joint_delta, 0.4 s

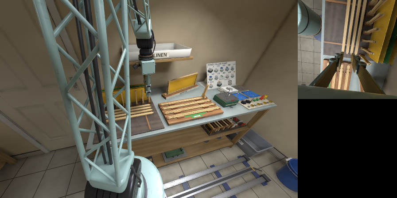R joints 115 10 123 -2 47 -112, -204 -483 222, -3 0 -100, -2 -100 0, 34. Torso joints 35. Base. Head -106 37. Camera -44 126 629, -22 -77 -60, -96 27 0

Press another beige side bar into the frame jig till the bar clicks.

R396477534518495591500 B500500500
